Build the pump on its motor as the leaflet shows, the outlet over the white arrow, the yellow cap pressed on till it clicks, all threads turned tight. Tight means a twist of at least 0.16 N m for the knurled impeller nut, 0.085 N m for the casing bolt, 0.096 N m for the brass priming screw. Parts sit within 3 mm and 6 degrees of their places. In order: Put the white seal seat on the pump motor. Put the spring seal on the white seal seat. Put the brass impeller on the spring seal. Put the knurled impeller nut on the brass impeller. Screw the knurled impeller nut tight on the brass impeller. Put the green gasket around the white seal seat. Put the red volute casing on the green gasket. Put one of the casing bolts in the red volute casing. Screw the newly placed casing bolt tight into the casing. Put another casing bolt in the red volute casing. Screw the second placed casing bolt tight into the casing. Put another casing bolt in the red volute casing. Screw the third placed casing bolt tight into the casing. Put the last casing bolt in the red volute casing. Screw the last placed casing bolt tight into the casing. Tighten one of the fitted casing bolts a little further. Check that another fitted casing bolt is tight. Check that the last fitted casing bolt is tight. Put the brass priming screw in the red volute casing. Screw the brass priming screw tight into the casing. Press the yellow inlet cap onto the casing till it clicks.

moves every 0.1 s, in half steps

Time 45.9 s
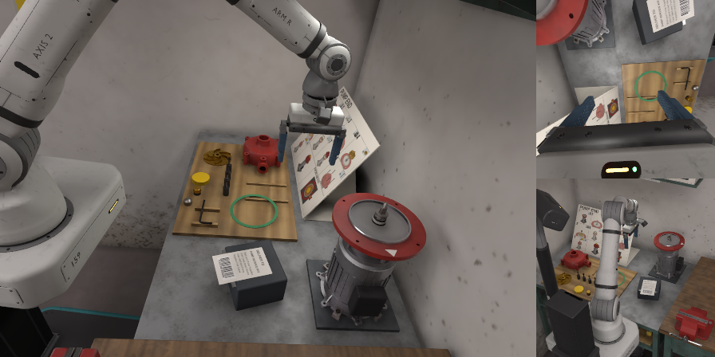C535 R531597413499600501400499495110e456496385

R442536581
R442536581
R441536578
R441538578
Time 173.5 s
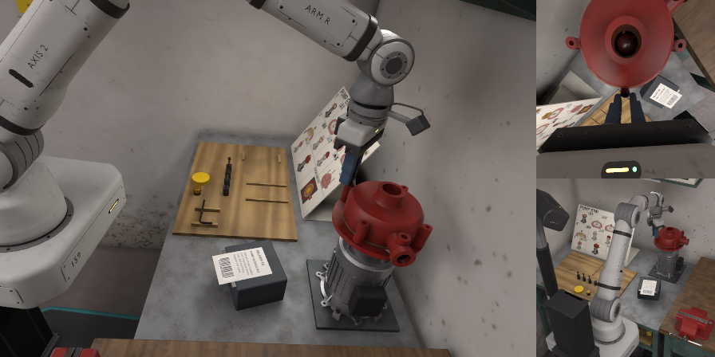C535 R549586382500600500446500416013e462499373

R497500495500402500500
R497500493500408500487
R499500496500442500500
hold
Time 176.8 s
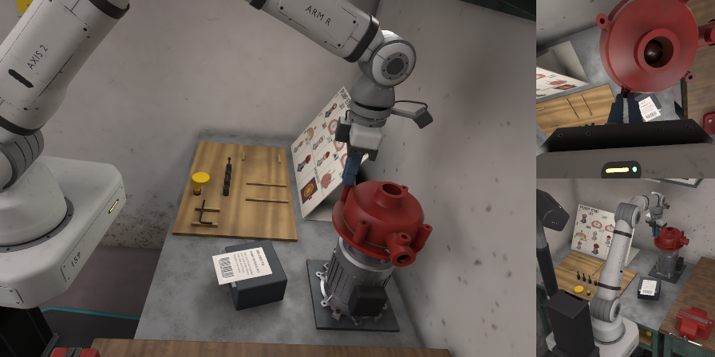C535 R549586381499600501482500402007e462499372

R500500502500546500500
R501500504500588500500
R503500505500608500500
R503500505500612500500
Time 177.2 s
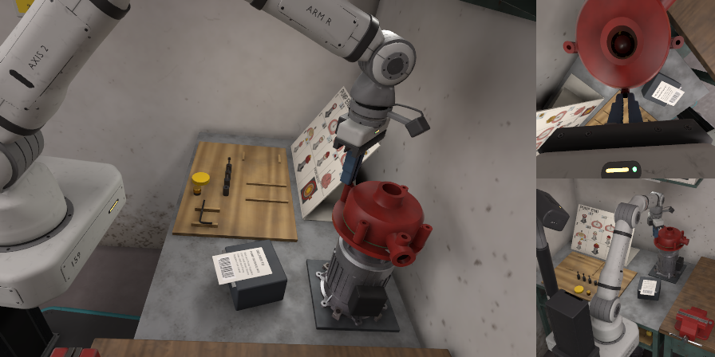C535 R549586382499600501426500432007e462499373

R504500503500612500500
R504500503500604500510
R504500503500564500506
R502500500500522500500
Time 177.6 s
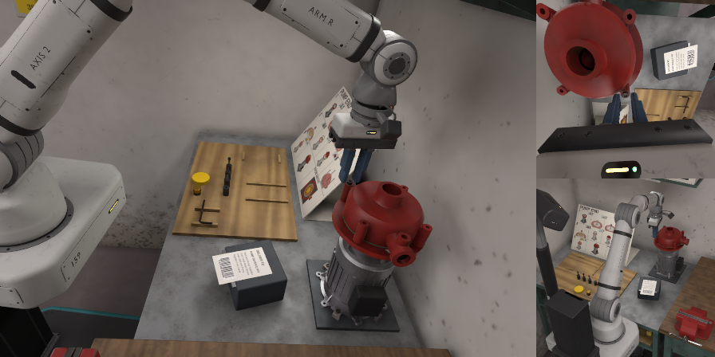C535 R550587382500600501401500486017e463500373

hold
hold
R498498500
R498498500500492500500
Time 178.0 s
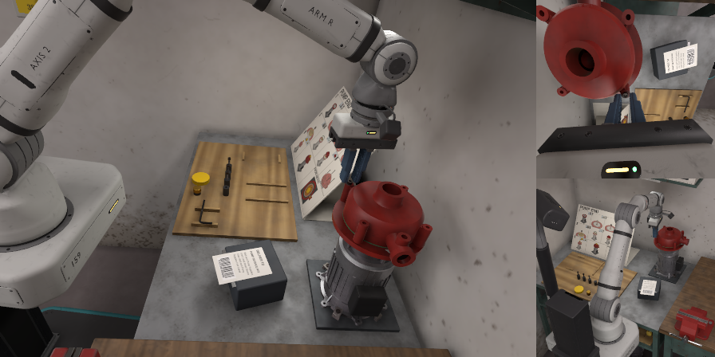C535 R550586382500600501401500485013e463500373

R496498499500450500500
R496500499500406500500
R494500497500386500500
R495500495500382500500
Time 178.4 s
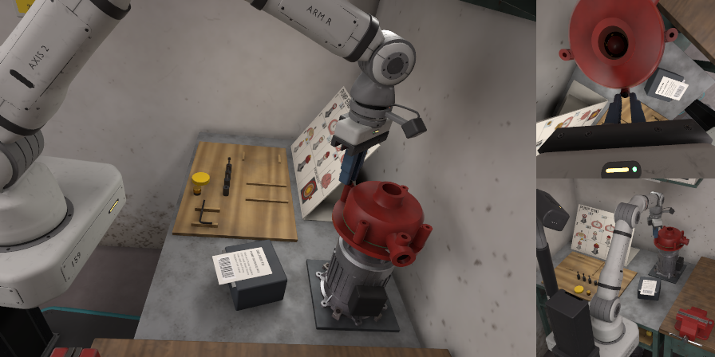C535 R549586382499600500433500426013e462499373

R497500493500382500500
R499500494500390500486
R498500498500430500500
hold
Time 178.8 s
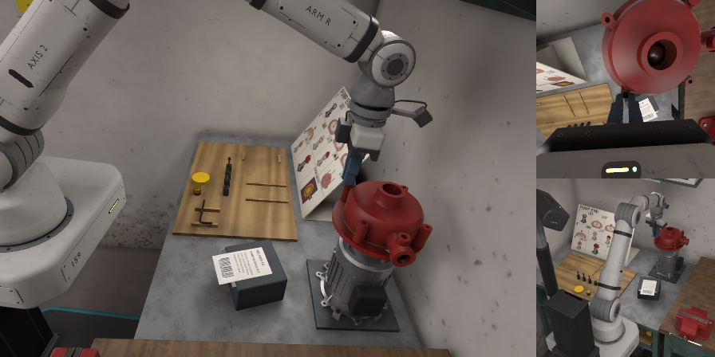C535 R549586381500600500491500400008e462499372

R498498500500496500500
R500498500500508500500
R500498502500550500500
R501498504500594500500
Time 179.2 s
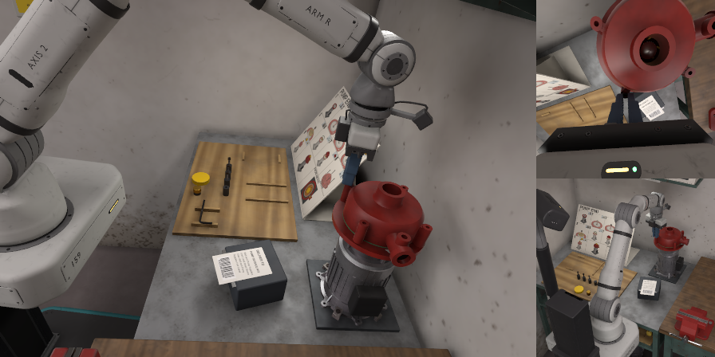C535 R549586381500600500466500406007e462499372

R501498504500614500500
R503498505500618500500
R503500505500620500500
R504500503500612500510
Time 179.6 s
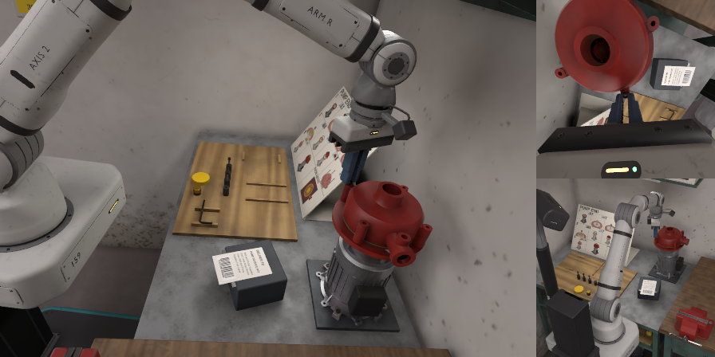C535 R550587382500600500406500467007e463499373

R502500502500568500506
R502498502500524500500
R500498500
hold
hold
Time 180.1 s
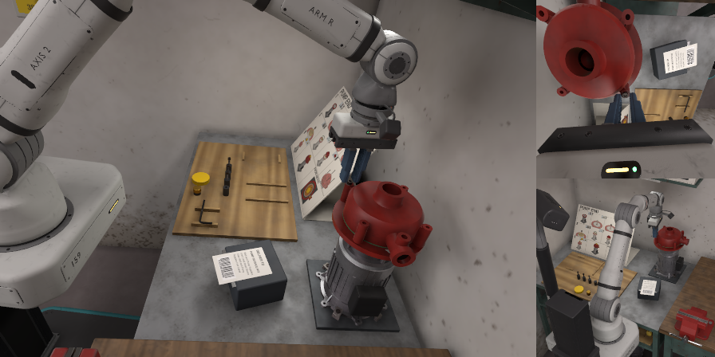C535 R550586382499600500401499486013e463500373

hold
R500500500
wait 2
R498500500500454500500
R496500497500406500500
R494500497500388500500
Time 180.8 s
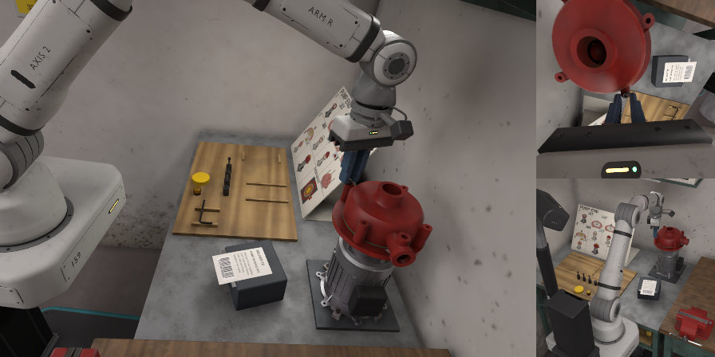C535 R550587382499600500411500454013e463500373

R495498495500388500500
R497498495500388500500
R497500495500396500486
R498500498500434500500
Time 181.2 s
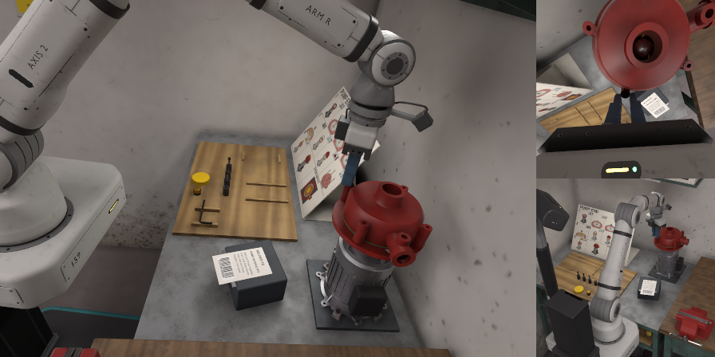C535 R549586381500600500474500404013e462499373

hold
R500500500
hold
hold
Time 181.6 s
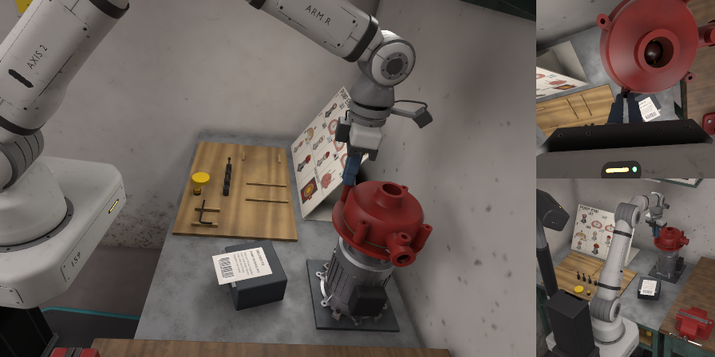C535 R549586381500600500484500401007e462499372

R500500500500508500500
R500500502500546500500
R501500504500588500500
R503500505500608500500
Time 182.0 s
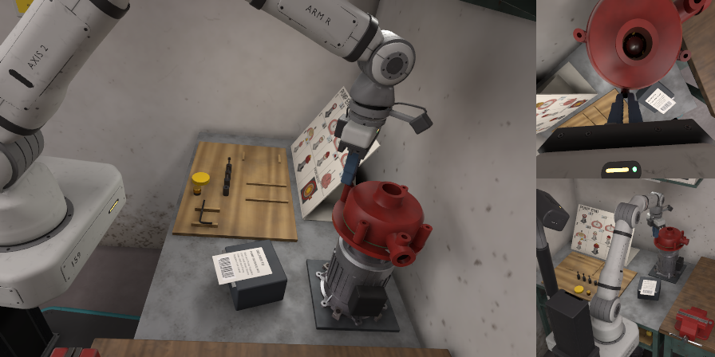C535 R549586381500600500443500418007e462499373

R503500505500610500500
R504500503500612500500
R506500503500604500510
R504500503500564500506
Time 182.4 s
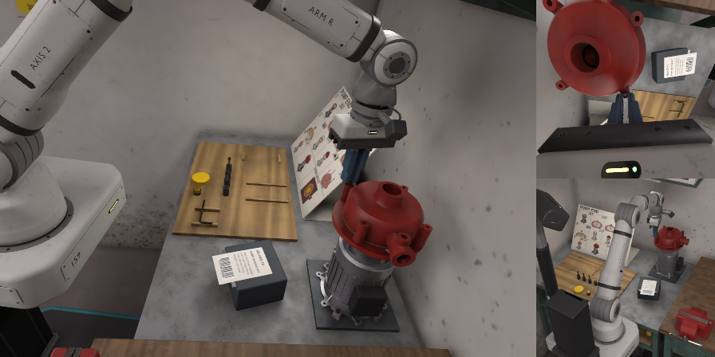C535 R550586382499600500402499481007e463500373

R502500500500524500500
R500500500
hold
hold
hold
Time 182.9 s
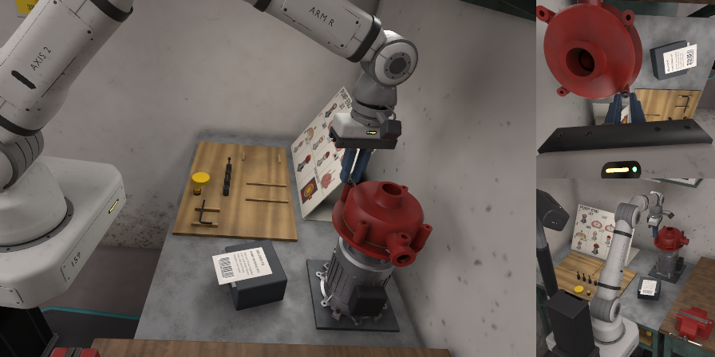C535 R550587382499600500401499486013e463500373

R500500500
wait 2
R498476502
R492456509500498498505
R469458535497492495500
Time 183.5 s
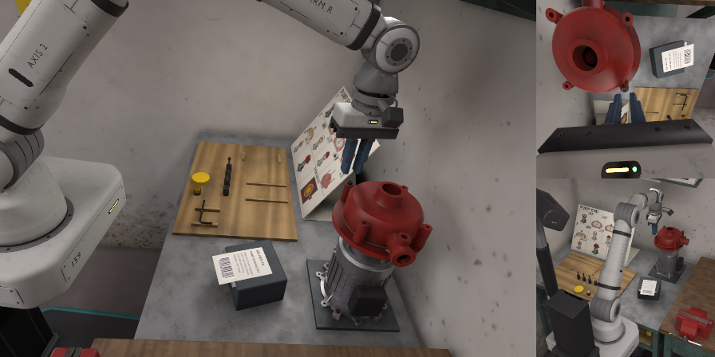C535 R549581384500600500401500485014e461498373

R444476561493486495500
R431498575491482492500
R431516577491480492500
R433534573491482492500
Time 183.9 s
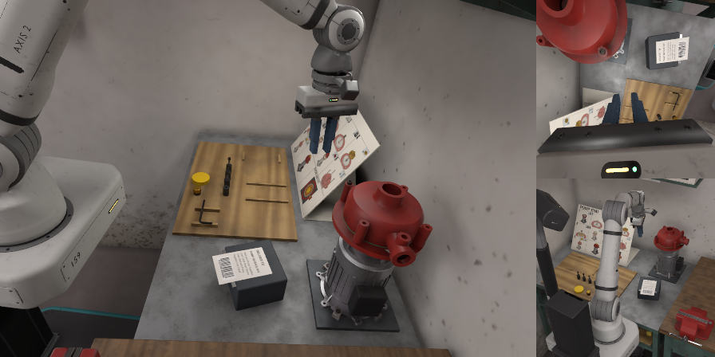C535 R534582399507600494404504471018e449490380

R438546570491482492500
R438552568491482494500
R438554568491482494500
R438556568489482494500
